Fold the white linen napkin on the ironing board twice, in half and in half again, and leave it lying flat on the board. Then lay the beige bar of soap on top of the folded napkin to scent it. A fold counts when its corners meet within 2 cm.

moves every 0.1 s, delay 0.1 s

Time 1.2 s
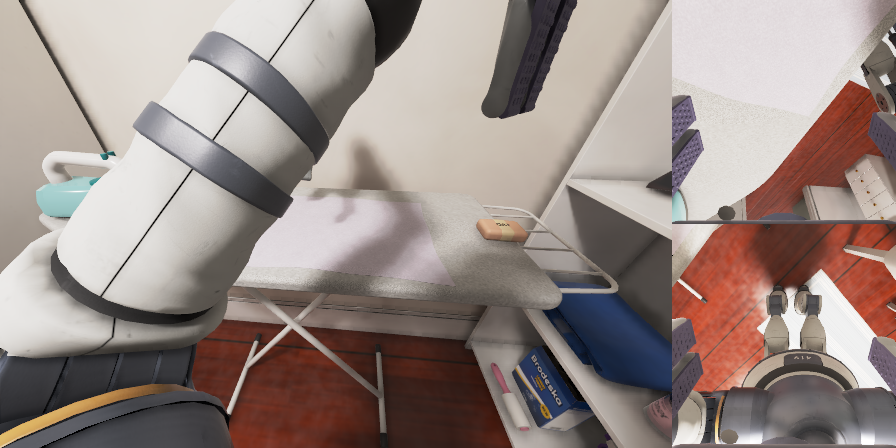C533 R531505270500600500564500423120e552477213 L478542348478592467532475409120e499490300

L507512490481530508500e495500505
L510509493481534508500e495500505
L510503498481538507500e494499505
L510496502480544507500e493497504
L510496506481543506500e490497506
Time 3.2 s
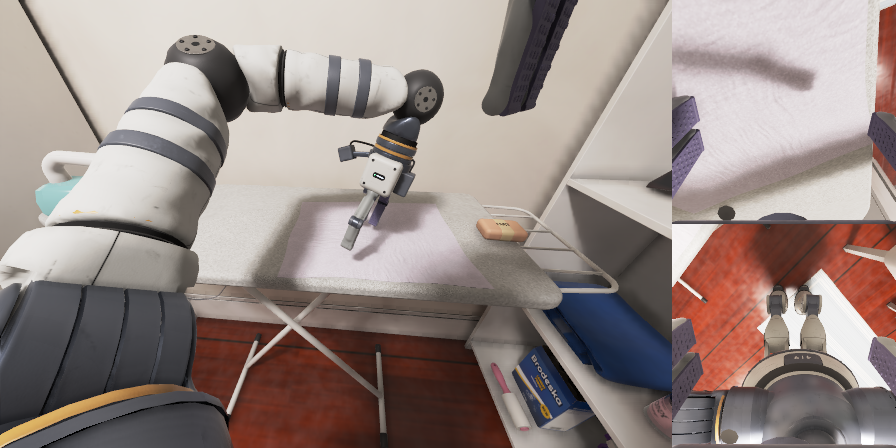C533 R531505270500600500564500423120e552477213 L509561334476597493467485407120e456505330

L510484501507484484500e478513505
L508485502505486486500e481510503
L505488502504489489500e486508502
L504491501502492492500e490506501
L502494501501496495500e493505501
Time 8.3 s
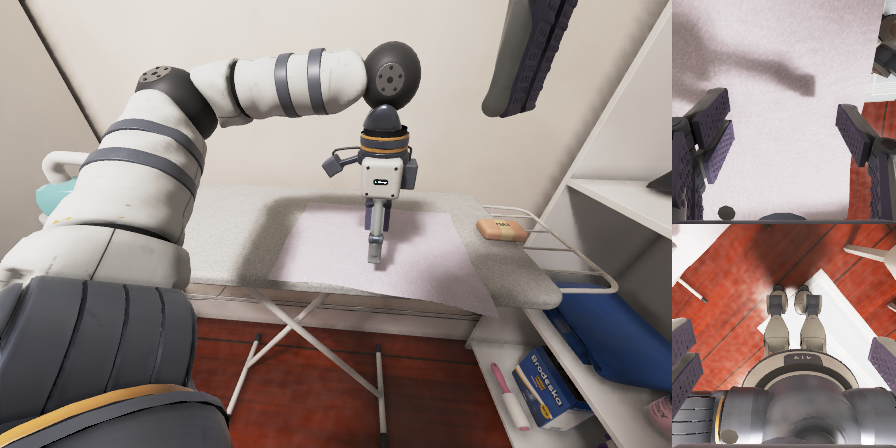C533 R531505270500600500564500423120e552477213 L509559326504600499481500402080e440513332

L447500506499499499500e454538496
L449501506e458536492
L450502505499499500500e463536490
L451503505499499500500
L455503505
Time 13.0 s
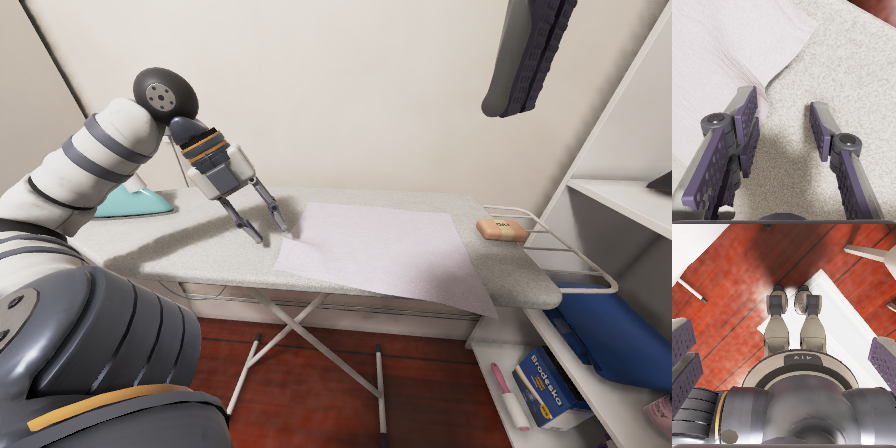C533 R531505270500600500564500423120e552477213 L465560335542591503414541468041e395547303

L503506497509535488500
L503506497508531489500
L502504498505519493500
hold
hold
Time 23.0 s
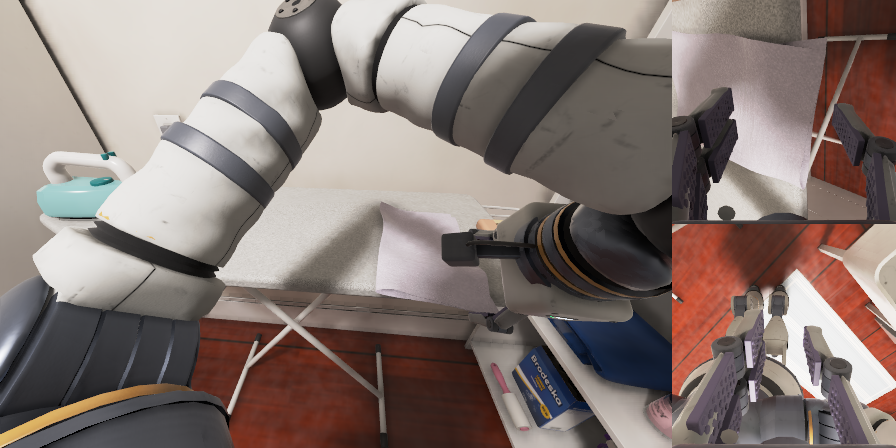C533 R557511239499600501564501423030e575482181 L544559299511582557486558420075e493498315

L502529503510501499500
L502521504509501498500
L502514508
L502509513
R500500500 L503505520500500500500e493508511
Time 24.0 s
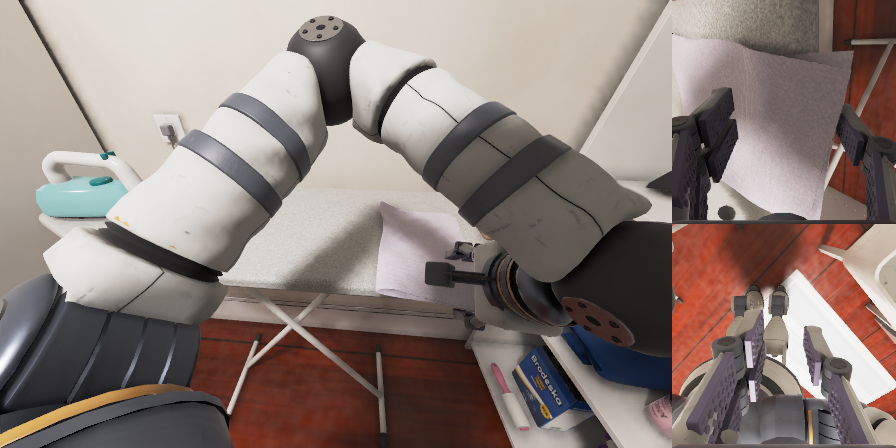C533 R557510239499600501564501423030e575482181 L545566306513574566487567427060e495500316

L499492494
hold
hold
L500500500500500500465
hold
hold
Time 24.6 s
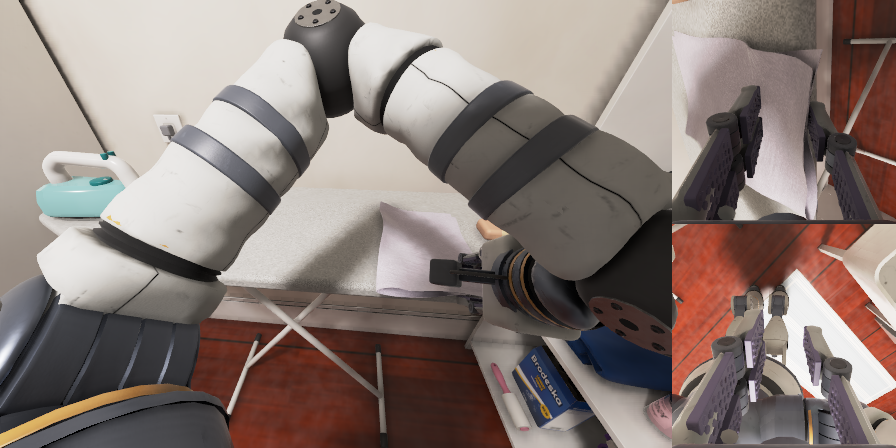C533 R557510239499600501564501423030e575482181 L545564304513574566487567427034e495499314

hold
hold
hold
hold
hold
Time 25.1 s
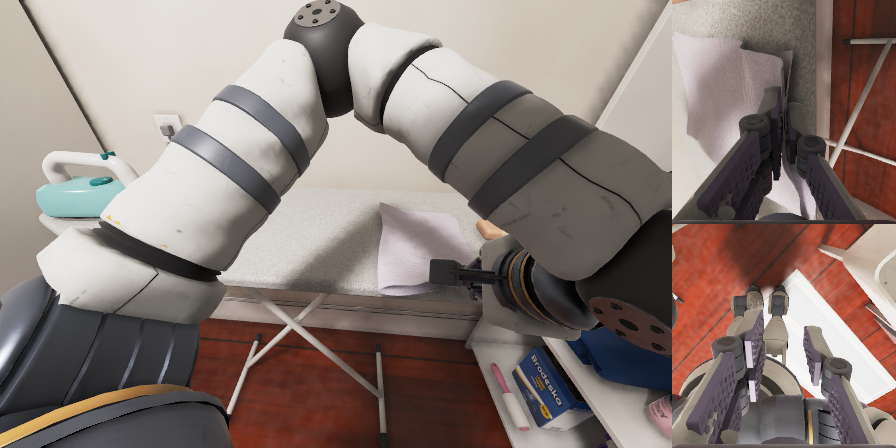C533 R557510239499600501564501423030e575482181 L545564304513574566487567427003e495499314

hold
L501490508493501502500
L502480516487503504500
L503474523485504504500e467503522
L504476525488504502500
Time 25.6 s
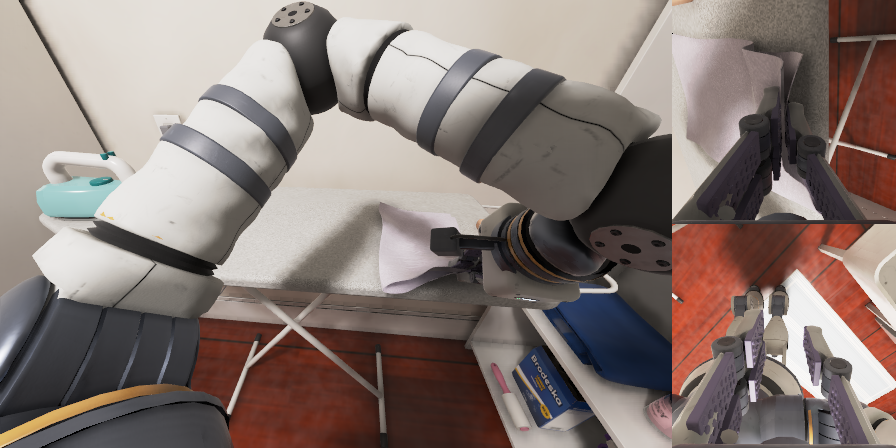C533 R557510239499600501564501423030e575482181 L545559308511582557483558420003e490499318

L505479528492503502500
L505481530495503501500
L506484531495502501500
L506487533495501501500
L507491534494500502500
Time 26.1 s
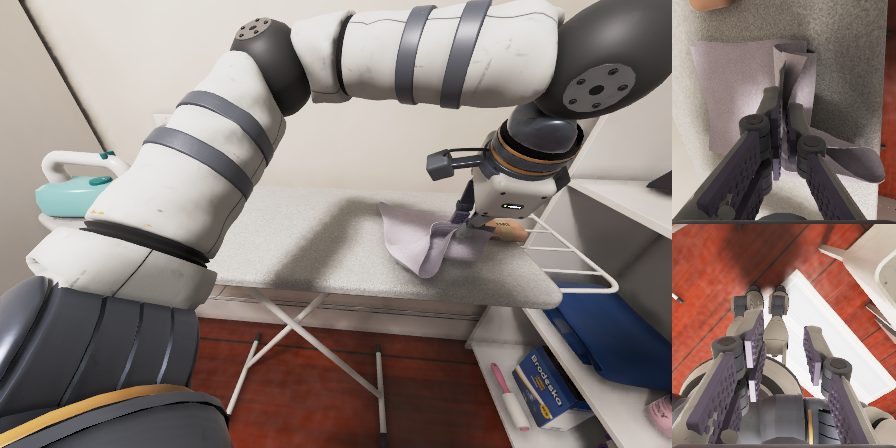C533 R556510239499600501564501423030e575482181 L548549322511589544477546414003e480500324

L506495534494500502500e500509506
L506500534495499501500e501510506
L506504535497498500500e502511506
L507510534497498500500
L507513533498497500500
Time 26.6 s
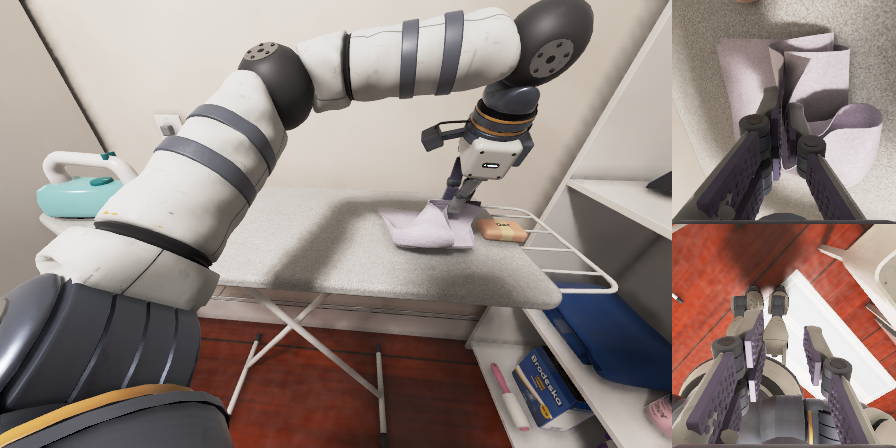C533 R557511239499600501564501423030e575482181 L551550341508593535478536409003e480506327

L507516532499497500500
L506519530500497500500
L506522528500497500500
L505523525501497500500
L503516516
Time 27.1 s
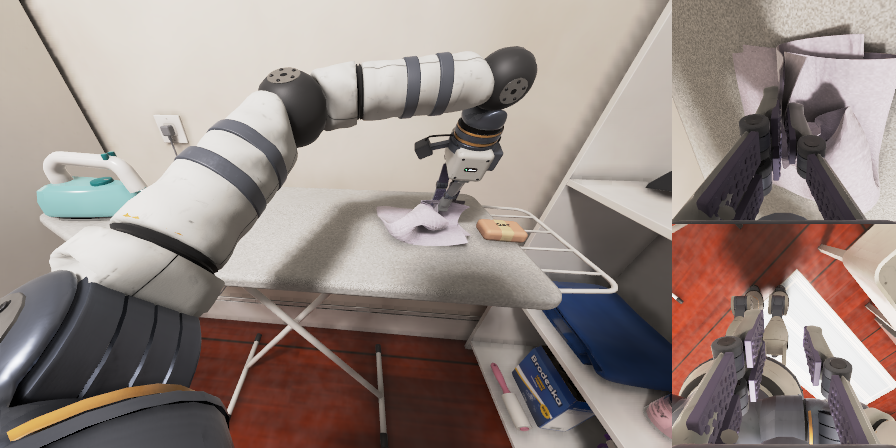C533 R557511239500600501564501423030e575482181 L554559356506594533482534408003e484512328

hold
L500506500
hold
hold
L498495489499500501500
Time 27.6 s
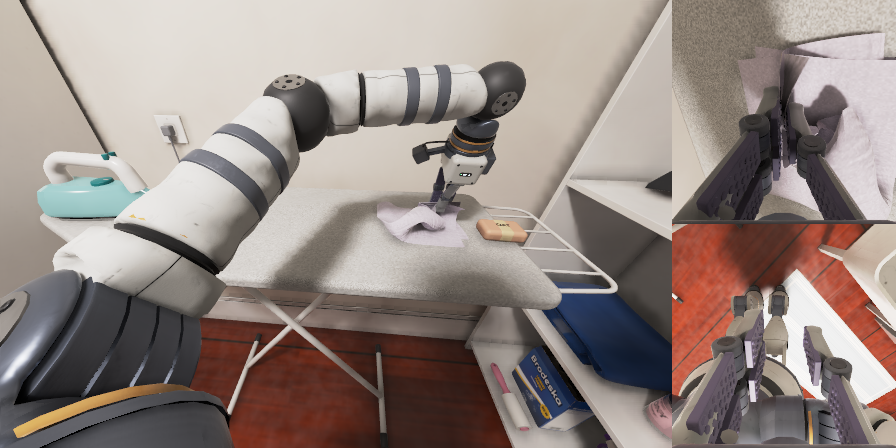C533 R557511239499600501564501423030e575482181 L554560357507594535483535408003e484512329

L496485478498502501500e496494499
L495478470
L495476469500503500500
L495476468501503500500
L494477467502503500500
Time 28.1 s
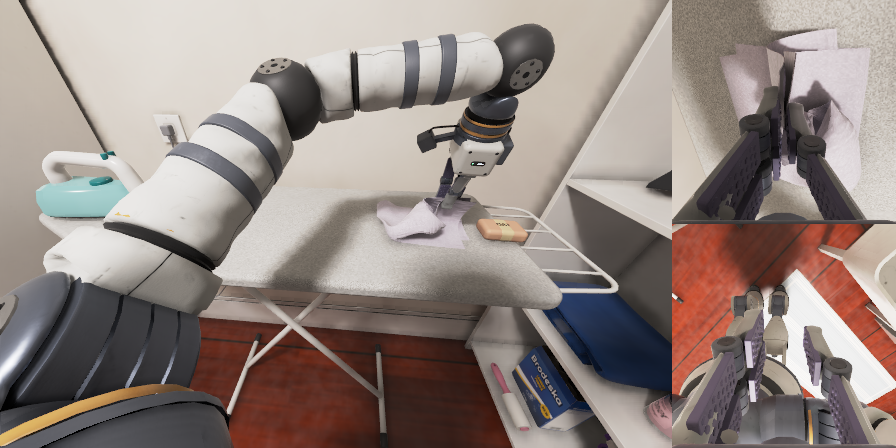C533 R557510239499600501564501423030e575482181 L552550345508594534479535409003e481507327

L494481466502502500500
L493486465503502500500
L493494465504501499500e498492496
L493502465506501499500
L493511464507500499500
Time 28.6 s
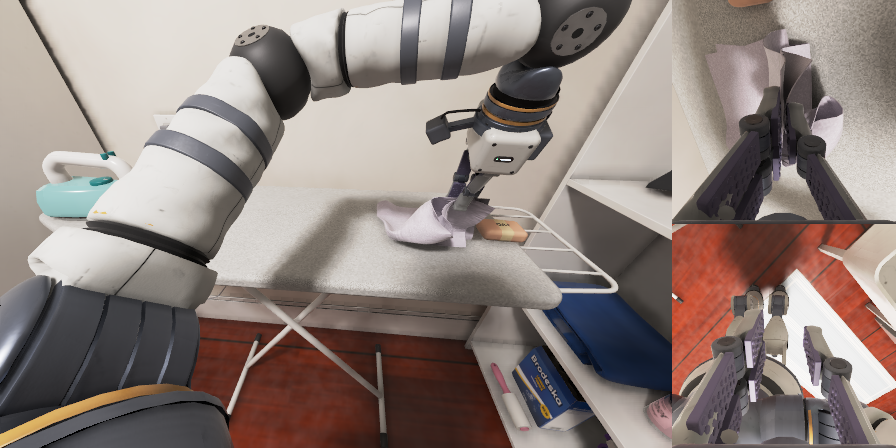C533 R557510239499600500564501423030e575482181 L549544329511591540477542412003e478501325

L494516466506500499500
L496513477503500499500
L498506489
L499502497500500500500
hold
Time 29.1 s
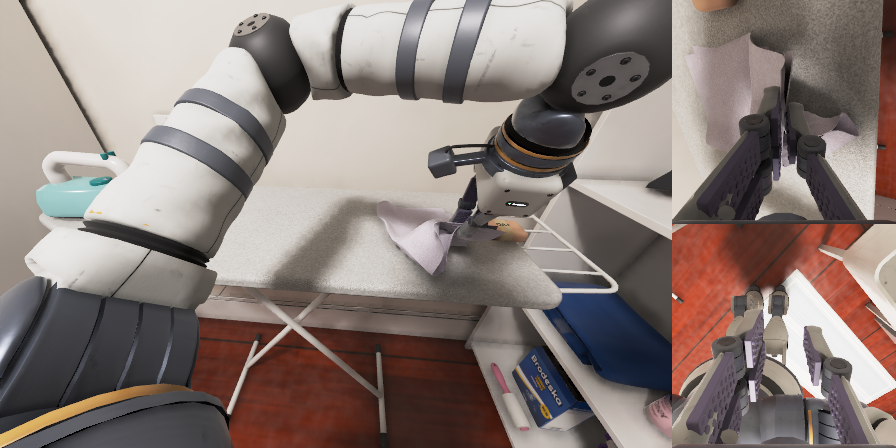C533 R557510239499600500564501423030e575482181 L547549319512588545477547415003e480500323

hold
hold
L499506492501499500500
L497513483503498499500
L497518478504498499500
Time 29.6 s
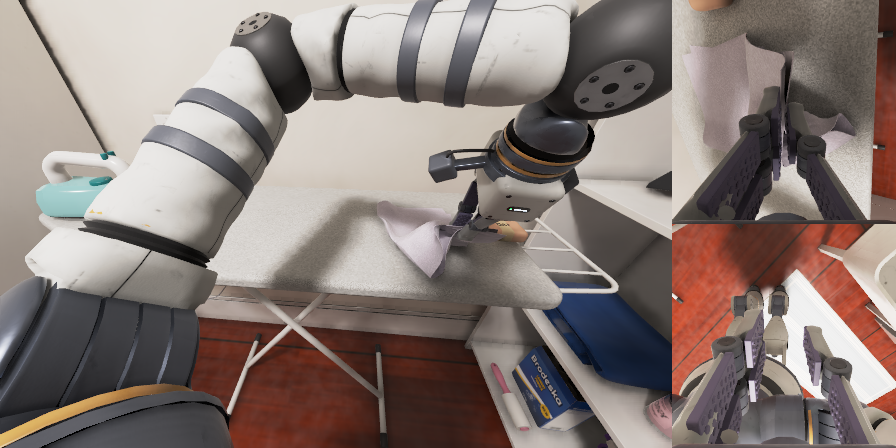C533 R557510239499600501564501423030e575482181 L547550318512588547478548415003e480500323

L497518479504498499500e513501495
L497519481506497499500e518502493
L497521482510497498500
L497521483513497497500
L497521484514497497500
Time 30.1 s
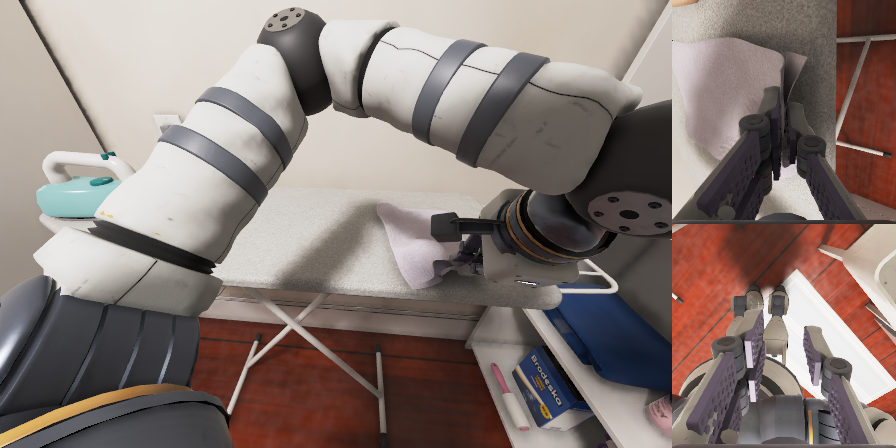C533 R557510239499600500564501423030e575482181 L545561307512579560484561422003e490499318

L498514490509498498500
hold
hold
L500500500500500500500
hold
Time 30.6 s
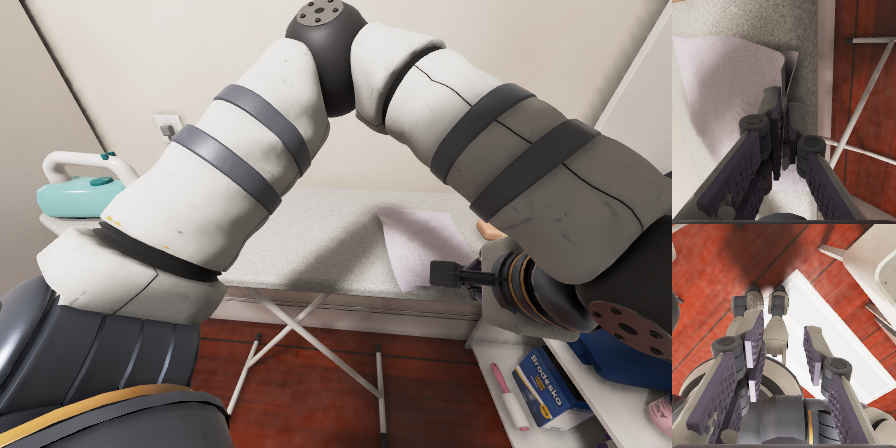C533 R557510239499600500564501423030e575482181 L545564305512574566487567427003e495499314

hold
L505500501500497500500
L510500501500495500500
L514500501500494500500
L514500501500495500500
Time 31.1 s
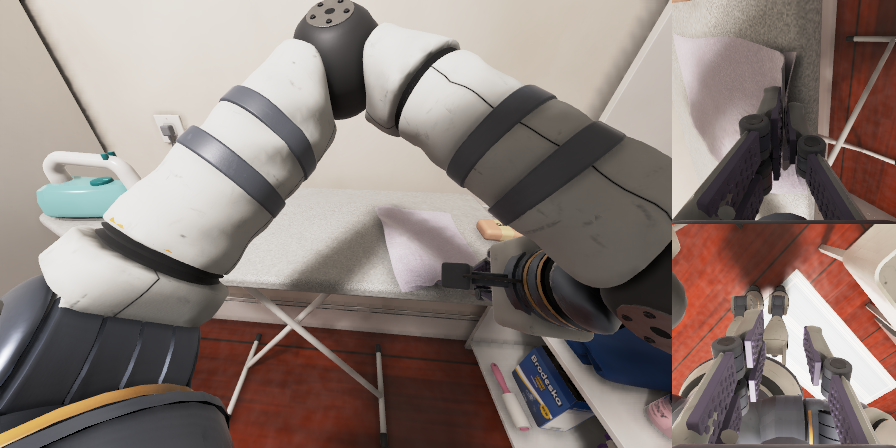C533 R557510239499600501564501423030e575482181 L548564305508574567491568427003e499500312

L513500501500495500500e510497488
L513500501500495499500e509496487
L509500500e505496491
hold
hold
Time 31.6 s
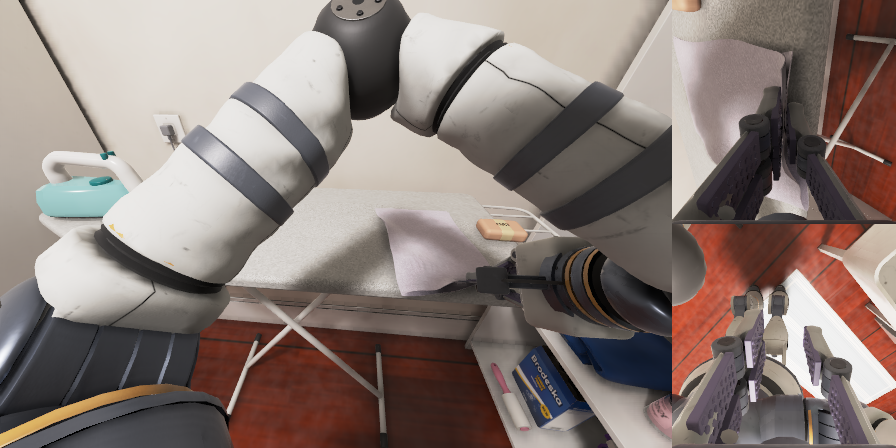C533 R557510239499600501564501423030e575482181 L553564305504574568496568427003e502498307

L500499500500500500500
hold
hold
L500500500500500500540
L500500500500500500540
L500500500500500500540
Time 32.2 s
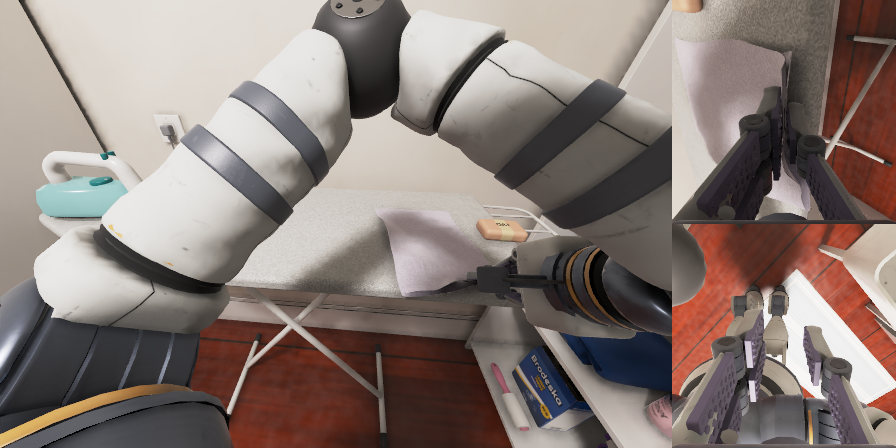C533 R557510239499600501564501423030e575482181 L553564305504574568495568426003e502498307

L500500500500500500540
L500500500500500500527
hold
hold
L500500499
L500499498500500500515
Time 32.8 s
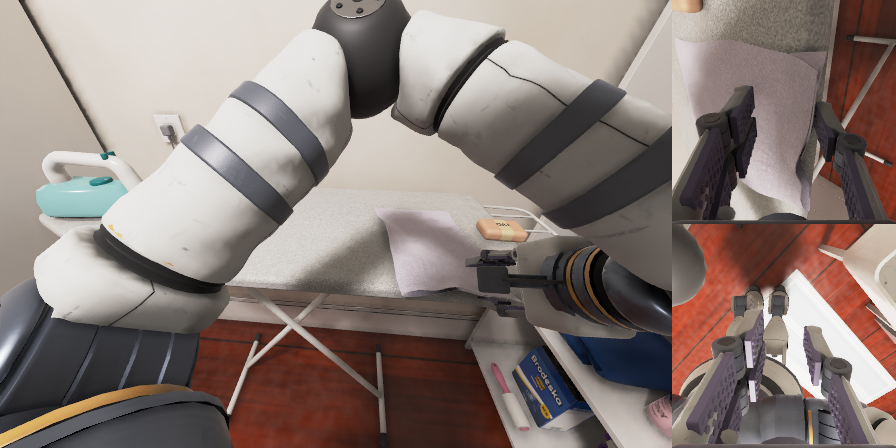C533 R557510239499600501564501423030e575482181 L553564305504574568495568426045e502498307

L499502498
L496508500500499500520
L493511503
L491511506
L489508506
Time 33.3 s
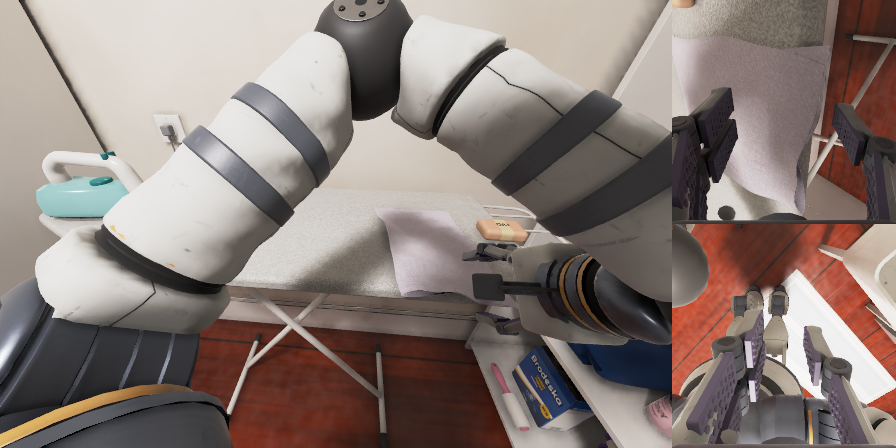C533 R557510239499600501564501423030e575482181 L551567305504574568496568427076e502499308

L487506503
L490503501
hold
hold
hold
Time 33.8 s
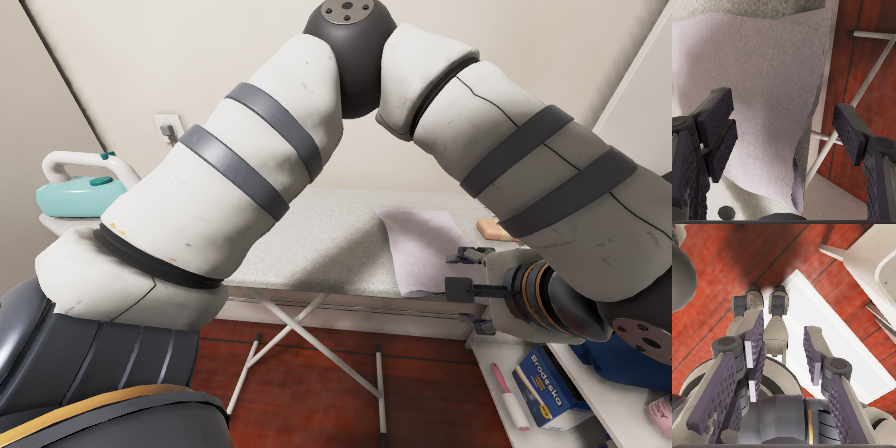C533 R557510239499600501564501423030e575482181 L547569307504574568496568427076e500499310

L494497503498500500495
L489495505497500500485e487500511
L490492504
L495492501499499501470
L499491498
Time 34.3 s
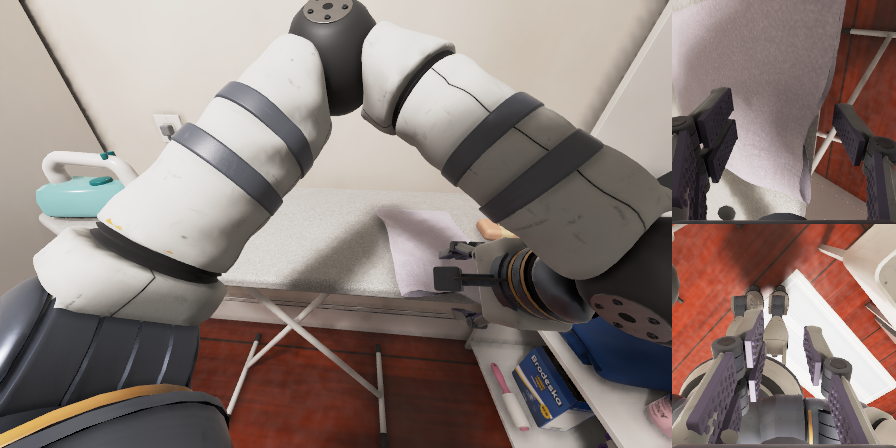C533 R557510239499600501564501423030e575482181 L544567308504576565496566425071e496498313

L500493497500500500472
L500494497
L500494498500500500500
hold
hold
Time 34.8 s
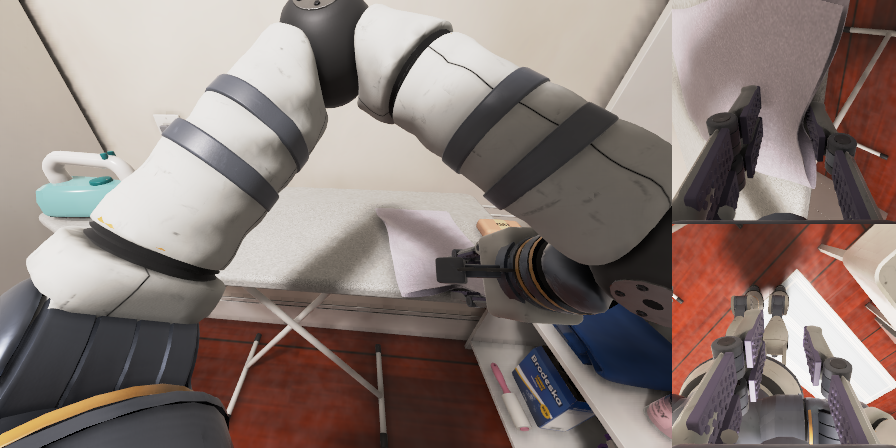C533 R557510239499600501564501423030e575482181 L544564307503576565496565424035e495496312

hold
L500500500500500500465
hold
hold
hold
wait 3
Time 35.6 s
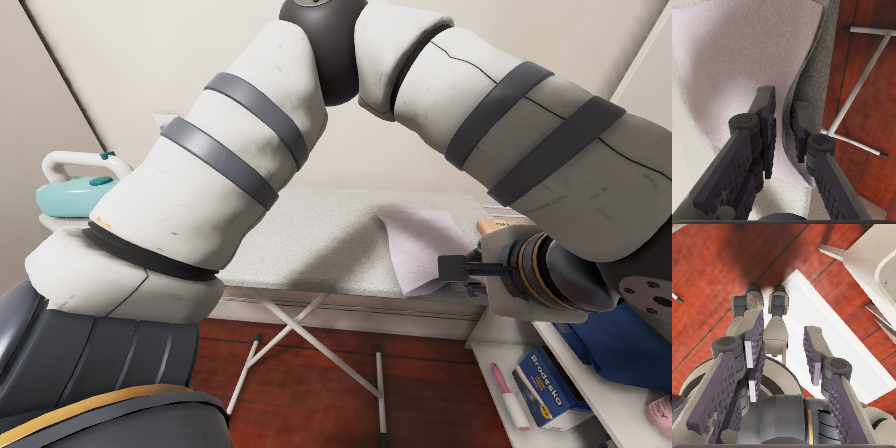C533 R557510239499600501564501423030e575482181 L544563307503576565496565424003e495496312

hold
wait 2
L501493503494503501500
L502485506488506501500
L501480511484508502500
L501480514485508502500
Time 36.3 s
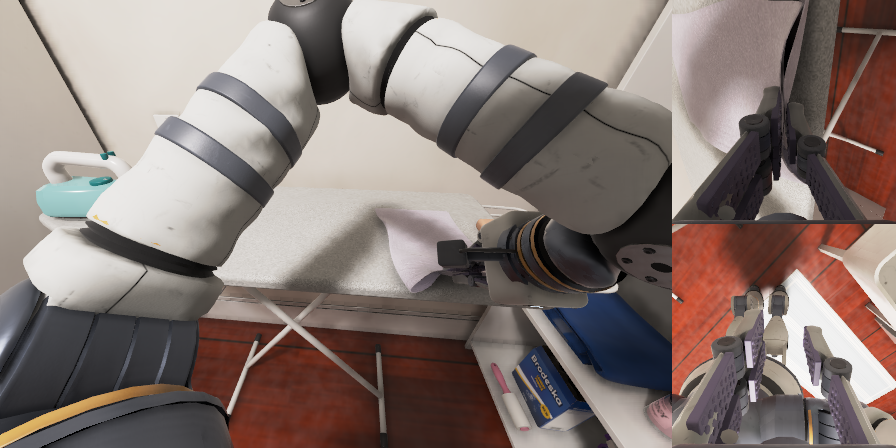C533 R557510239499600501564501423030e575482181 L544560308505582557492557419003e488496317

L502479518489508502500
L502480520494507502500e482504512
L501487515498505501500
L501495507
hold
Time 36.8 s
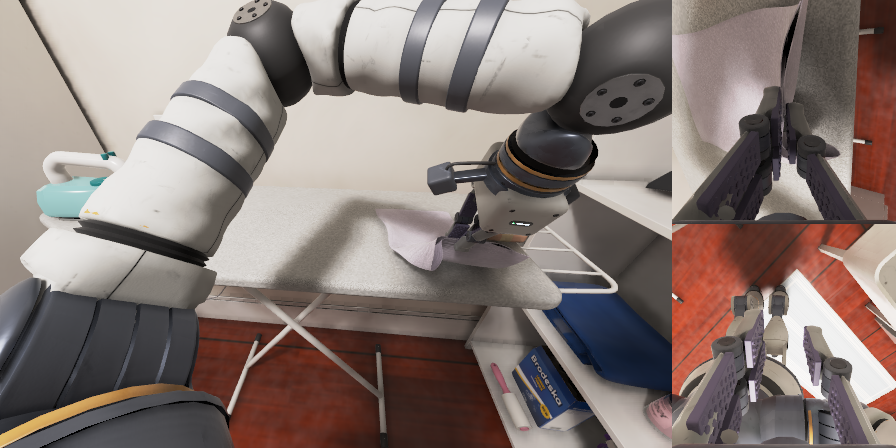C533 R557511239499600501564501423030e575482181 L545552316508589544481545413003e480498322

hold
hold
L500496502500492500500
L500493503500484501500
L500489504500478502500
